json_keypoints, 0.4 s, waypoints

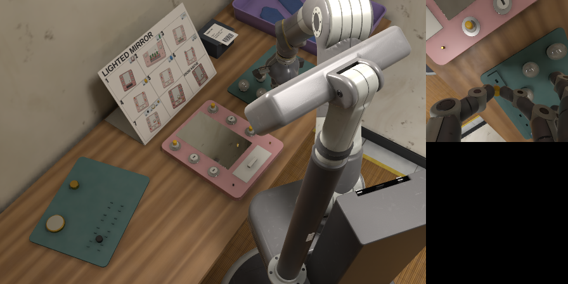R 542 -88 126, 7 0 -100, 100 -4 7, 6, tips 0 -16 175, 30 95 177, 0 14 177, -30 105 172. Base. Camera -357 430 1270, 55 -18 -81, -31 -95 0
{"arm": {"points": [534.1, -87.6, 246.1, 529.2, -87.6, 125.5, 555.3, -88.6, 127.3], "thumb": [0.0, -15.8, 174.9], "index": [30.3, 94.7, 176.6], "middle": [0.0, 13.7, 177.2], "ring": [-30.3, 105.5, 171.9]}, "base": [0.0, 0.0, 0.000]}

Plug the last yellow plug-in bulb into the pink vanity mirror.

{"arm": {"points": [462.1, 38.4, 246.8, 459.4, 38.7, 126.4, 479.4, 38.0, 127.6], "thumb": [0.0, 5.5, 164.7], "index": [30.3, 94.5, 176.7], "middle": [0.0, -18.8, 159.3], "ring": [-30.3, 109.0, 169.3]}}
